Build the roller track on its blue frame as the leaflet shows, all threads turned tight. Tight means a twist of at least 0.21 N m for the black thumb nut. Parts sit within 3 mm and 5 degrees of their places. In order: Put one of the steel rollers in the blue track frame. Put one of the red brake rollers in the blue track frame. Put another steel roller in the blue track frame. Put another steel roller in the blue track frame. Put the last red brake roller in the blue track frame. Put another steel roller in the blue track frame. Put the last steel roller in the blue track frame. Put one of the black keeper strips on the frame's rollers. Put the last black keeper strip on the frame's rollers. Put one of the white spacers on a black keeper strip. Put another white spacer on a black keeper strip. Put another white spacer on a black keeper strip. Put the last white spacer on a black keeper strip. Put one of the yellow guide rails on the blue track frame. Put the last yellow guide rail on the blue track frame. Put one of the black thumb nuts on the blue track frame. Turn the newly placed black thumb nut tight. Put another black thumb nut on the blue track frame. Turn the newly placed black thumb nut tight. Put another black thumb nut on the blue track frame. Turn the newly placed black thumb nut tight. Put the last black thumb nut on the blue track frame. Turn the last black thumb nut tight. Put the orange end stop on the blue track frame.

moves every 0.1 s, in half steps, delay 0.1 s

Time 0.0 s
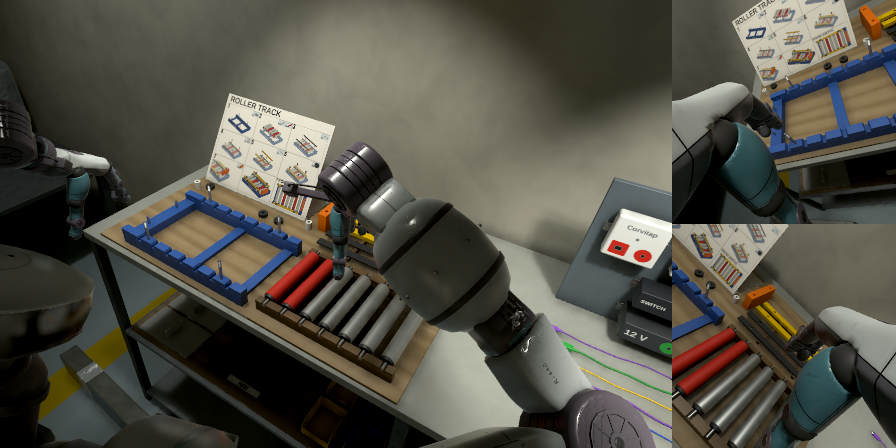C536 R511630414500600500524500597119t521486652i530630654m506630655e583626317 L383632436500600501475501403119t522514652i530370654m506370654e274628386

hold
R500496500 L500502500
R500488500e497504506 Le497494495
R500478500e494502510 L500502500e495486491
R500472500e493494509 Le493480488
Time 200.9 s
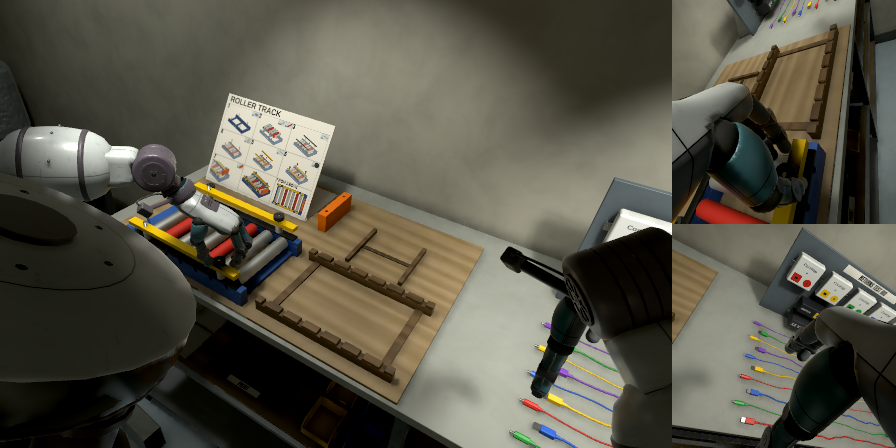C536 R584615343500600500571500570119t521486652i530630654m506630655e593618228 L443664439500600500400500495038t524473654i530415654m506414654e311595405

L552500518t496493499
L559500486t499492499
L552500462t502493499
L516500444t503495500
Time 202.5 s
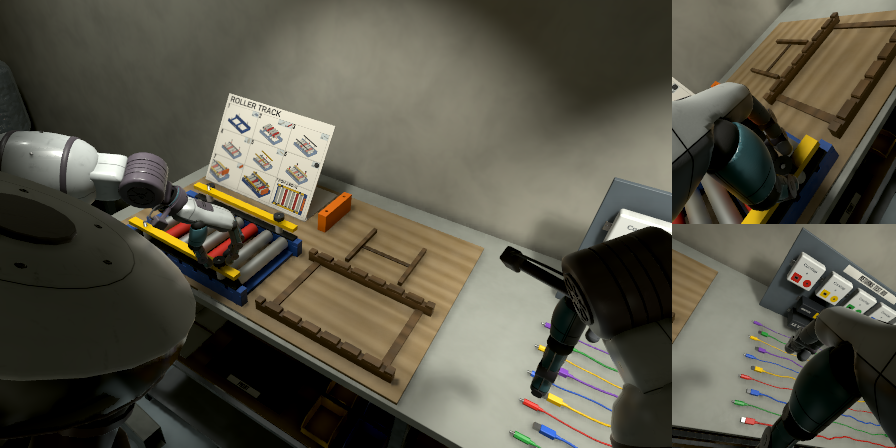C536 R584615343500600500571500570119t521486652i530630654m506630655e593618228 L441664438500600499415500447026t521465652i530418654m506417654e307591400

L501500502t502475492i500515496
Lt502474491i500514495m500507498
L501500502501520502500t502475492i499515495e502486499
L501502502501546502500
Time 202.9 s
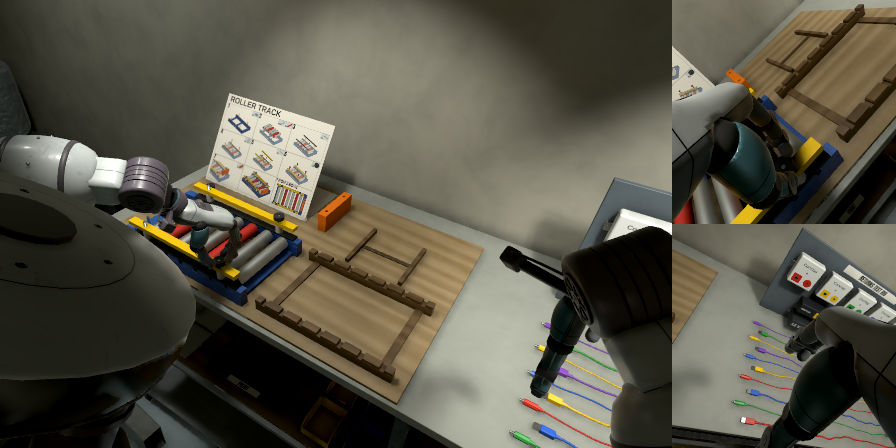C536 R584615343500600500571500570119t521486652i530630654m506630655e593618228 L441664438501600500420500440019t522461652i530422653m506422653e307592400

L501500502500562500500m501507498
L501500502499566498500t501475491
L501502502499566498500
L501502502499568498500
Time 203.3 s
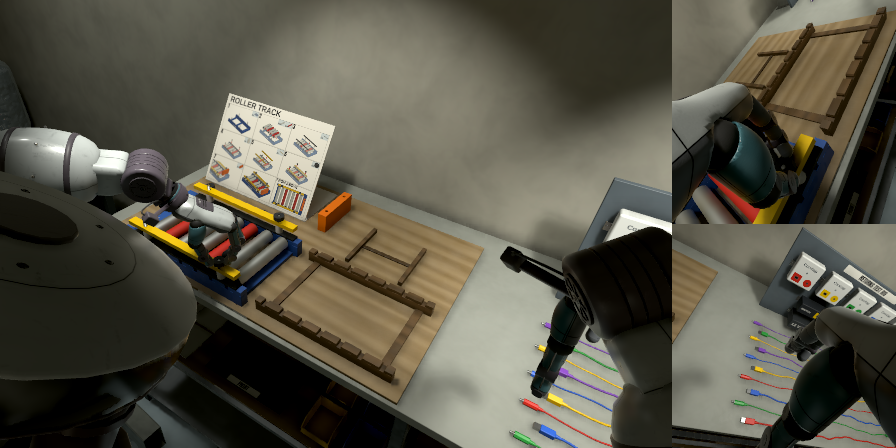C536 R584615343500600500571500570119t521486652i530630654m506630655e593618228 L441664438500600500404500473019t523461652i529422653m506422653e308590400

L501500502500570500500
L501502502498578501500
L501502502498590501500
L501502502498600501500
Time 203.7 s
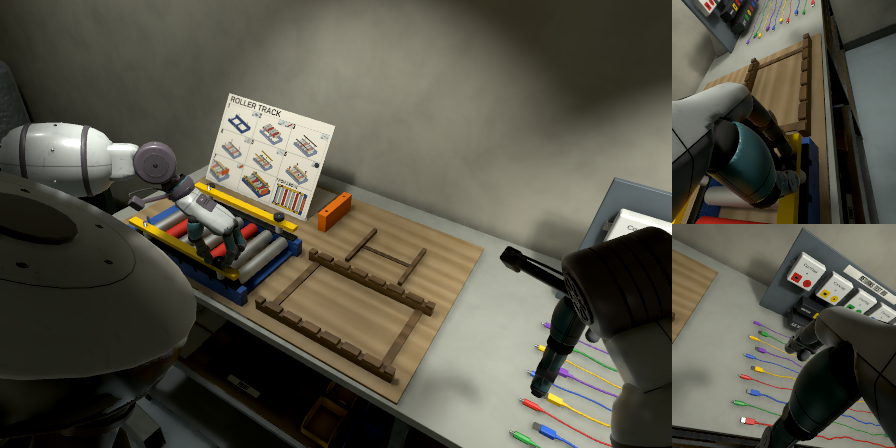C536 R584615343500600500571500570119t521486652i530630654m506630655e593618228 L440664439500600501402500521019t524461652i529422654m506422653e312595406

L503502501498610501500
L502502499498618501500
L502502499498622501500t496476492i500518495m500505498
L502502499499608503500e596564569
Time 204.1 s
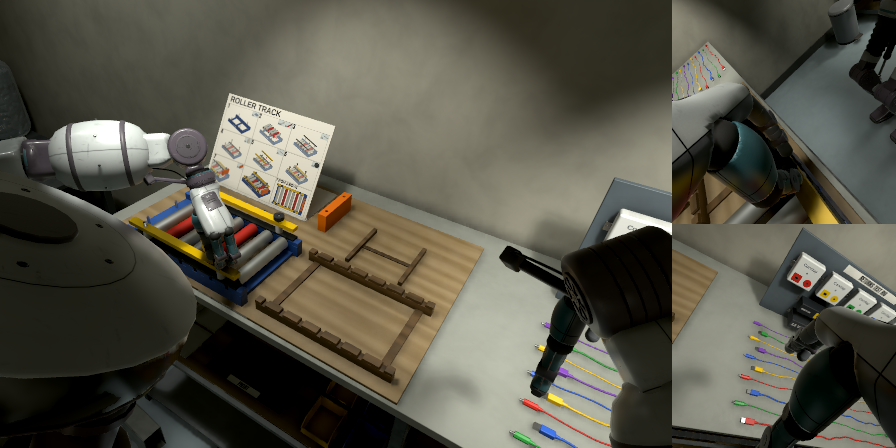C536 R584615344500600500571500570119t521486652i530630654m506630655e593618228 L440664439501600501442500581017t528460652i529422653m506423653e325607420

L502502499499568505500t491477492m501505498
hold
Lt489479492i500516494m501506498
L503502498500502500500
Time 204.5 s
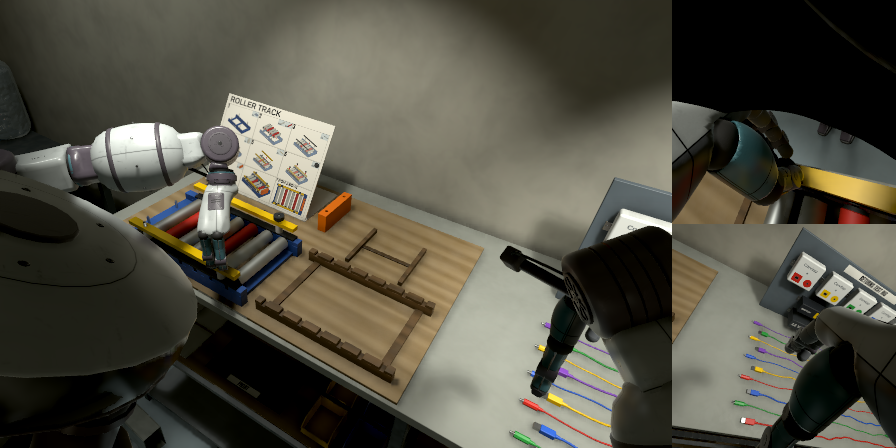C536 R584615344500600500571500570119t521486652i530630654m506630655e593618228 L440664439500600501487499599014t530458652i529423654m505423653e338615429

hold
Lt489479492i500513495
L506502499500500500500t494487495i500509497m501504498
L506502499500492500500t498497499i500502500m500501500
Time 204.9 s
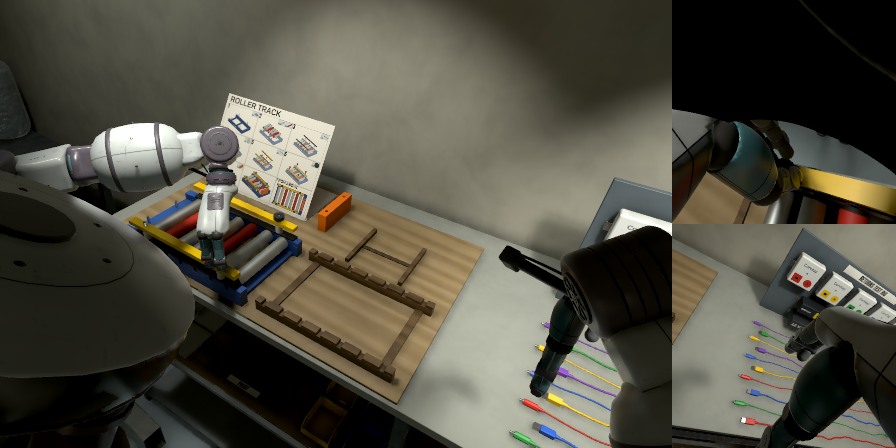C536 R584615344500600500571500570119t521486652i530630654m506630655e593618228 L439664439500600501488499599013t528458652i530425653m505423653e337615429

L506504499500478500500t500501500i499499500m500499500
L504504500500462500500i499499500
L504502500499444498500t499500500i499499500m500499500
L503502498499418498500t499500500i500499500m500499500
